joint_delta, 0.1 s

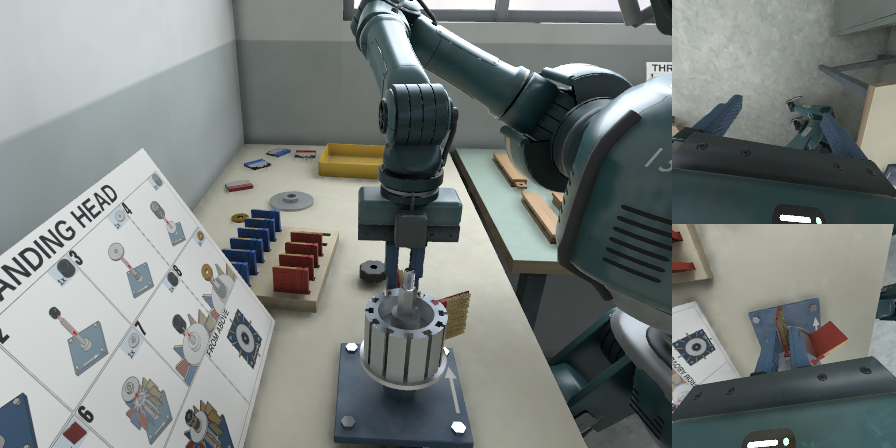R joints 120 23 -106 119 -67 75 8, 332 -45 119, 0 0 -100, -99 16 0, 15. L joints 140 25 66 116 50 70 94, -4 561 175, -1 0 -100, 84 -54 -1, 110. Torso joints 282. Base. Camera 472 428 449, -11 -88 -45, -99 12 0

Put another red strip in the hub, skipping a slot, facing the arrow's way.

R500498500498501501499504 B500500500
